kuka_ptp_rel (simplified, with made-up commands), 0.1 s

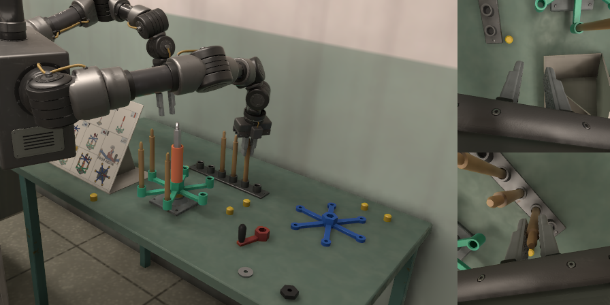R joints 99 8 -122 49 -59 33 -118, 693 -152 135, 4 20 -98, 98 -22 0, 15. L joints 110 17 -104 102 -66 17 -90, 512 65 230, 1 -21 -98, -100 -4 0, 29. Torso joints 716. Base. Camera -204 -1303 766, 53 75 -40, 83 -56 6

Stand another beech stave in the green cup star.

R: PTP_REL {A1 1.46, A2 1.07, A3 0.89, A4 2.36, A5 -0.95, A6 -0.47, A7 0.62}
R: GRIP(0.0)
L: PTP_REL {A1 0.00, A2 -0.05, A3 -0.01, A4 -0.07, A5 -0.01, A6 0.02, A7 -0.01}
